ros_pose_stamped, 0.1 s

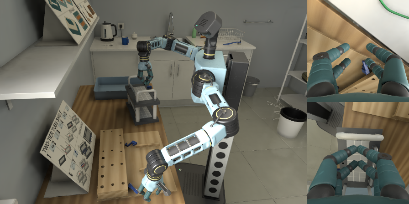R 415 3 283, -8 13 -99, 85 53 0, 0, tips 19 -8 130, 19 5 130, -19 6 130, -19 -7 130. L 245 631 62, 12 -15 -98, 59 80 -5, 32, tips 19 24 131, 19 -24 131, -19 -24 131, -19 24 131. Base. Camera 127 1245 859, 16 -86 -49, -98 -20 2
right_pose: {position: {x: 0.4152, y: 0.0027, z: 0.2833}, orientation: {x: -0.483, y: -0.873, z: -0.035, w: 0.067}}
right_gripper: {position: 0.0000}
right_thumb: {thumb_x: 0.0187, thumb_y: -0.0083, thumb_z: 0.1302}
right_index: {index_x: 0.0186, index_y: 0.0051, index_z: 0.1301}
right_middle: {middle_x: -0.0186, middle_y: 0.0064, middle_z: 0.1300}
right_ring: {ring_x: -0.0186, ring_y: -0.0067, ring_z: 0.1300}
left_pose: {position: {x: 0.2451, y: 0.6307, z: 0.0622}, orientation: {x: 0.309, y: 0.946, z: -0.054, w: 0.083}}
left_gripper: {position: 0.0325}
left_thumb: {thumb_x: 0.0190, thumb_y: 0.0242, thumb_z: 0.1308}
left_index: {index_x: 0.0186, index_y: -0.0244, index_z: 0.1312}
left_middle: {middle_x: -0.0186, middle_y: -0.0243, middle_z: 0.1309}
left_ring: {ring_x: -0.0186, ring_y: 0.0245, ring_z: 0.1315}
base: {forward: 0.0000, left: 0.0000, turn_left: 0.000}

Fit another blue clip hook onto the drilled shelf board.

right_pose: {position: {x: 0.4163, y: -0.0022, z: 0.2824}, orientation: {x: -0.482, y: -0.872, z: -0.037, w: 0.068}}
right_thumb: {thumb_x: 0.0187, thumb_y: -0.0113, thumb_z: 0.1312}
right_index: {index_x: 0.0186, index_y: 0.0091, index_z: 0.1311}
right_middle: {middle_x: -0.0186, middle_y: 0.0104, middle_z: 0.1310}
right_ring: {ring_x: -0.0186, ring_y: -0.0107, ring_z: 0.1310}
left_pose: {position: {x: 0.2459, y: 0.6265, z: 0.0651}, orientation: {x: 0.308, y: 0.946, z: -0.053, w: 0.082}}
left_gripper: {position: 0.0330}
left_thumb: {thumb_x: 0.0190, thumb_y: 0.0243, thumb_z: 0.1308}
left_index: {index_x: 0.0186, index_y: -0.0250, index_z: 0.1311}
left_middle: {middle_x: -0.0186, middle_y: -0.0244, middle_z: 0.1308}
left_ring: {ring_x: -0.0186, ring_y: 0.0246, ring_z: 0.1314}
base: {forward: 0.0001, left: -0.0018, turn_left: 0.000}
